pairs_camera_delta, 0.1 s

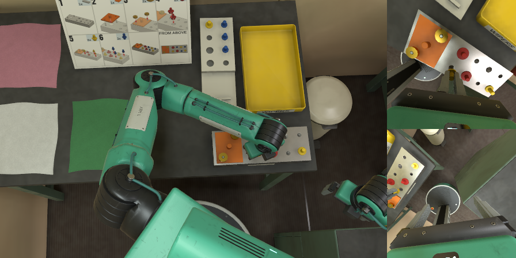R 411 203 1113, 0 26 97, 82 55 -15, 110. L 207 71 1302, 0 26 97, 91 -40 11, 12. Base. Camera 2221, 0 -26 -97

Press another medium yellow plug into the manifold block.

R: position x=+0 y=+0 z=+0 rotation rx=+0.0 ry=+0.0 rz=+0.0 | L: position x=+0 y=+1 z=+5 grip=-12 | base forward=+0 left=+0 turn_left=+0.0
